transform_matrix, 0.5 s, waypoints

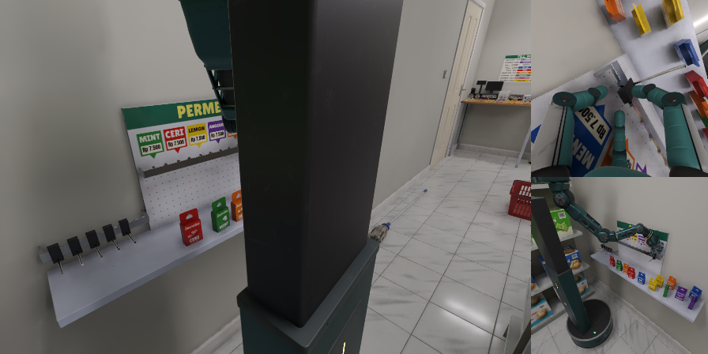R 463 -498 256, 28 -17 -95, -35 90 -27, 43, tips 0 -29 153, 26 15 152, -26 15 153. Base. Camera -264 277 508, 61 -70 -38, -76 -65 -3
matrix: -0.894 -0.353 0.276 0.463 -0.408 0.897 -0.172 -0.498 -0.187 -0.267 -0.946 0.256; gripper: 0.043; thumb: 0.000 -0.029 0.153; index: 0.026 0.015 0.152; middle: -0.026 0.015 0.153
base: 0.000 0.000 0.000

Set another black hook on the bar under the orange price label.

matrix: -0.894 -0.354 0.275 0.462 -0.408 0.897 -0.171 -0.499 -0.186 -0.265 -0.946 0.265; gripper: 0.042; thumb: 0.000 -0.030 0.153; middle: -0.026 0.015 0.152
